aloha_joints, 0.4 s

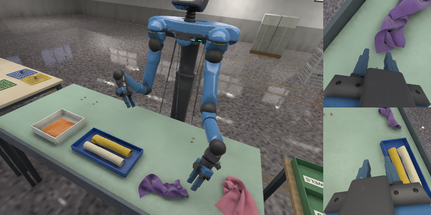R joints 18 9 126 54 -109 -77, 493 -168 228, 38 68 -63, 91 -16 38, 36. L joints 18 37 62 24 -74 -78, 730 342 83, 51 -24 -83, -77 -56 -31, 38. Torso joints 660. Base. Camera 1186 326 824, -75 -31 -58, -43 90 8
[0.322, 0.641, 1.088, 0.415, -1.297, -1.368, 0.40, 0.310, 0.151, 2.199, 0.942, -1.905, -1.339, 0.38, 0.660, 0.000, 0.000, 0.000]

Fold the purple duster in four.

[0.316, 0.683, 0.988, 0.422, -1.252, -1.135, 0.43, 0.310, 0.152, 2.199, 0.942, -1.905, -1.339, 0.38, 0.660, 0.000, 0.000, 0.000]
